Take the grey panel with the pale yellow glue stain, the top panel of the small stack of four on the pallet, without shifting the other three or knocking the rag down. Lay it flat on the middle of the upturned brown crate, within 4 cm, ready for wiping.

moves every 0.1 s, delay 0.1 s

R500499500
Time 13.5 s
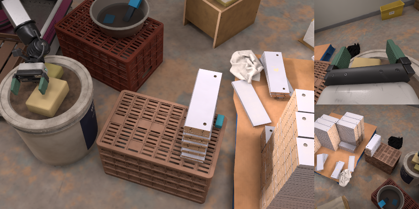C553 R379745448497513401401511505094e368724512

R506497501501500501500
R516493503502501501500
R528489504504502502500
R539486506506503503500
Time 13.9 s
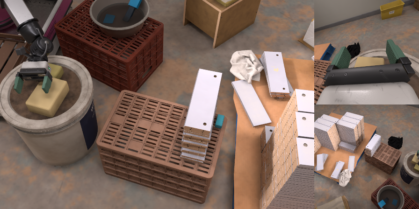C553 R384744449496515401401509506094e372723512

R547485507507503502500
R551486508507502501500
R552488507508502500500
R553490507508502500500
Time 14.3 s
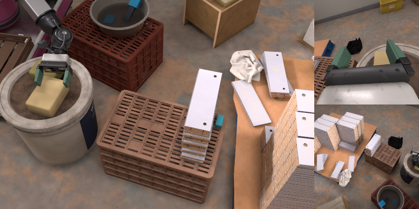C553 R405738452491525404401505511094e391715514

R554491507508502499500
R554493508508501499500
R554493507508501499500
R554493507507501498500
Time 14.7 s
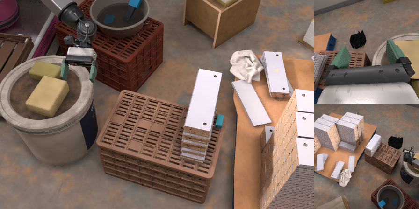C553 R428735455489537408401504514094e413707514

R554494507506501498500
R554494507505500499500
R554494506505500499500
R554493507505500499500
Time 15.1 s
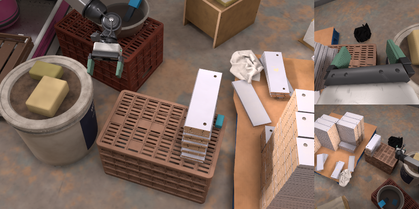C553 R452733458488545411401505516094e436702514

R554493506504501499500
R554492506503501499500
R554492506502501499500
R554492506502501498500
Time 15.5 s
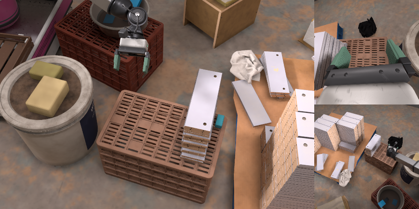C553 R475731461487550414402505517094e458698515

R554492505502501498500
R554493505502501498500
R554495505502502498500
R555495505501502498500
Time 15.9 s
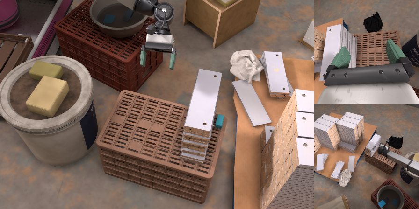C553 R499728463487553416402507520094e481695515

R555496504501502498500
R554499505502503499500
R553502505502503500500
R552504505502502501500
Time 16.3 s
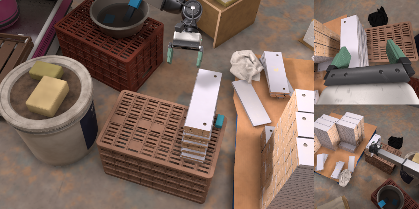C553 R523728466484555418403508524094e505694516

R548506505502501503500
R542509504502500504500
R531512502502500504500
R519514500501500503500
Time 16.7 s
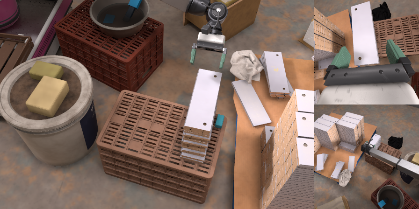C553 R543732467480556420403503526094e528697516

R509510499500500502500
hold
hold
hold
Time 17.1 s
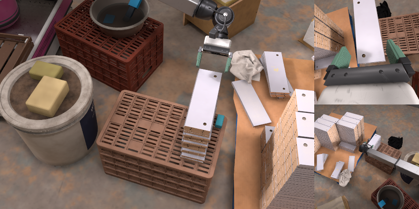C553 R546736467479556420403500526094e534701515

hold
hold
R499497499
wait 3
R498501499
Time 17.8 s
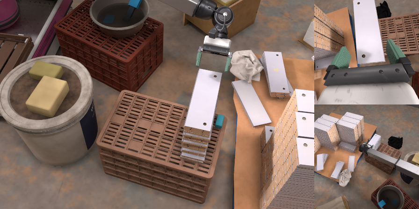C553 R546736467479556420403500526094e534701515

R498505498
R498507498
R498508498
R498508499
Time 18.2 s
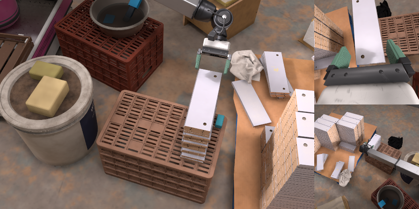C553 R545739466479556420403500526094e534703515

R499508499
R499506500
R499505500
R500504500
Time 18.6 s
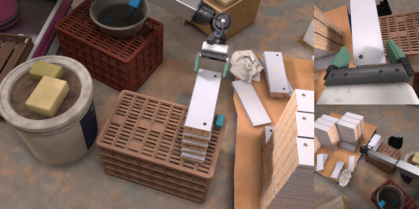C553 R545742466479556420403500526094e533707514

R500504500
R500503500
R499502500
hold
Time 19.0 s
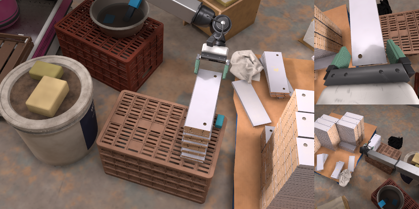C553 R545745466479556420403500526094e533709514

R499498500500499500481
R500498500
hold
hold
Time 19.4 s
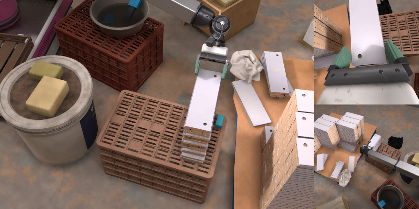C553 R545745466479556420403500525089e533709515

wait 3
R499494499
R499488499
R499480499
R498473500
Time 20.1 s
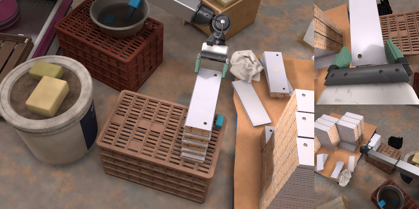C553 R545742466479556420403500525089e533708514

R496469498
R494469497
R493473495
R493479495
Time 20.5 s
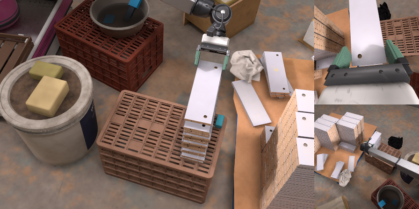C553 R543731465479556420403500525089e531697514

R495489496
hold
hold
R499497500
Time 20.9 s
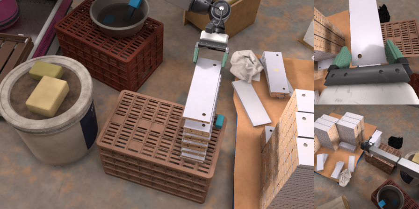C553 R542727464479556420403500525089e530693513

R499497500
hold
R502499504499499501500
R506500511500495503500
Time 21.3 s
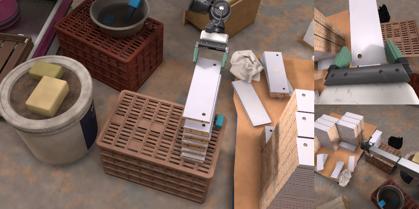C553 R542727464479556420403500525089e529693513

R511502520500491506500
R515503529499488508500
R519504534499486510500
R520504536499484511500
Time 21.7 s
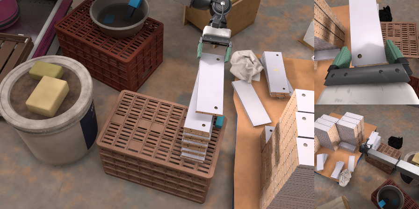C553 R548729474486555417401490510089e531695521

R521505538499484511500
R521505538499484510500
R522506539500484510500
R522508541501484510500
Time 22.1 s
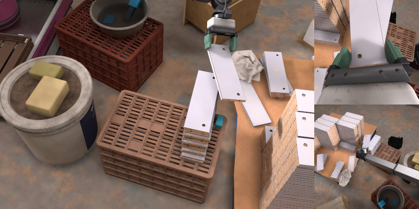C553 R557732490498553415404475486089e534698537

R524510544502484510500
R525512546503484509500
R525514548505484508500
R525515548507484507500
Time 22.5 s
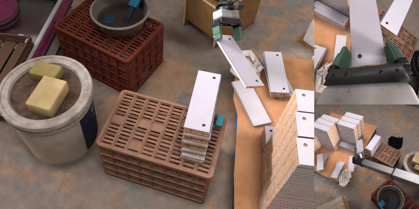C553 R568738510510558419415462463089e539701553

R525517549508485505500
R524519548509487504500
R524520549511487503500
R524521548512488502500
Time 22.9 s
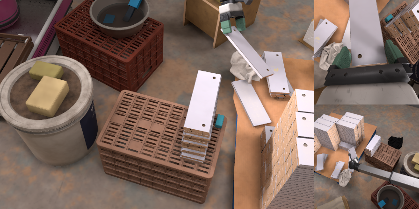C553 R578747531521569431429463440089e543704567

R524522548513489501500
R524523548513489500500
R523523547513489499500
R523523548513489499500
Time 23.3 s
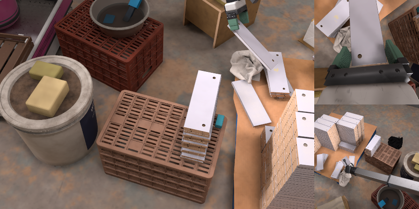C553 R589758552530581451442475423089e550709578

R524522549512489499500
R524520548511489498500
R523518547511489497500
R523516547510489496500
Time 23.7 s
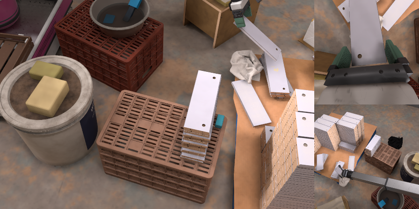C553 R599768573538588472456491411089e556715588

R521513543508490496500
R519510538507492497500
R516509532506493497500
R513510527505495497500
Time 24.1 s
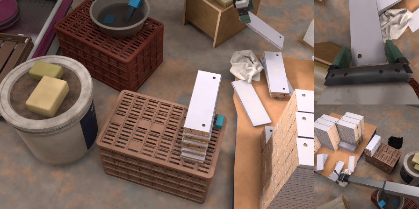C553 R608775591545589489469503405089e562721597

R509512519504496498500
R505515512
R502516506501499499500
R501514502
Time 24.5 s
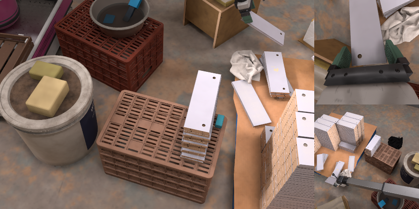C553 R612782598547588495474508404089e565728602

R500511498
R499510494
R498506488501501499500
R498501483501502499500
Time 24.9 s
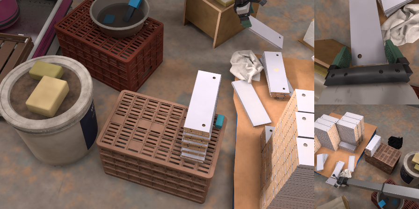C553 R612788597547588495474509404089e566734601

R498498479500502499500
R498498478
R497497478499502500500
R497497479499503500500
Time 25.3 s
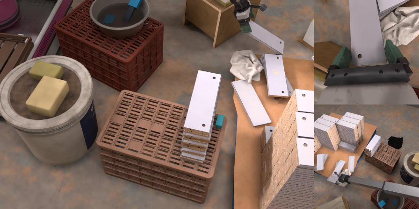C553 R611788588547588495473510404089e565735594

R498497479500503500500
R498498478500503499500
R498497478
R498497479499502500500
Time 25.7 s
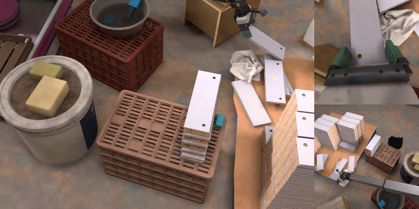C553 R610788579547588493469509406089e564735586

R498497480500502500500
R498497481500502499500
R498497486500502499500
R499497494
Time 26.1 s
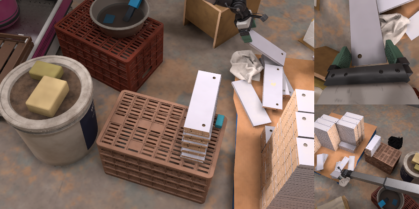C553 R609788571547588492467510406089e564735579

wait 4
R500497500
hold
hold
R500491501
R500486501
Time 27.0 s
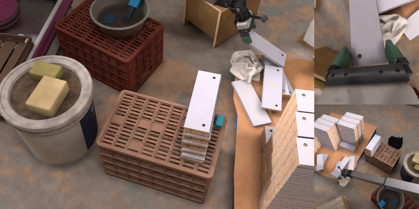C553 R609788570547588492466509406089e564735577

R500483500
R500485497
R499487488499501500500
R498490478499502502500
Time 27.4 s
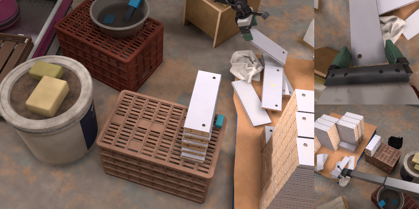C553 R610783570546588492466509406089e564730577

R496491467498502503500
R496492460498503503500
R495492455498503503500
R495492455498503503500
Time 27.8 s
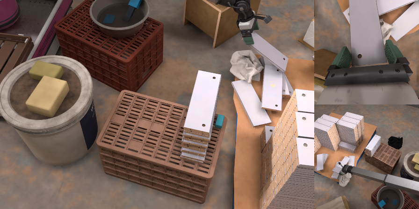C553 R608780557542590488462506408089e565727567

R495492454497503503500
R496492454497504503500
R496493454498504503500
R496493454498503504500
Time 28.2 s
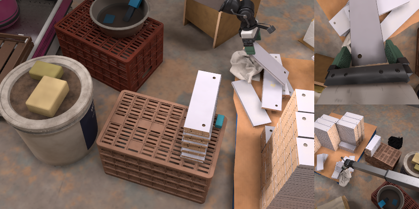C553 R606778538536592483458500409089e566724551

R497492455497503504500
R497492455497503503500
R497494460498503502500
R497497467498503502500
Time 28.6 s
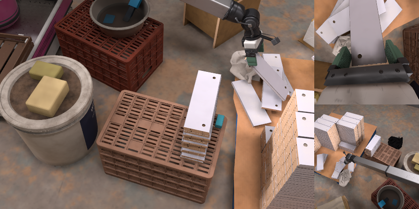C553 R605776518529593479453495412089e568722535

R498502479499502502500
R499507489
R499510496
R498510499499500499500
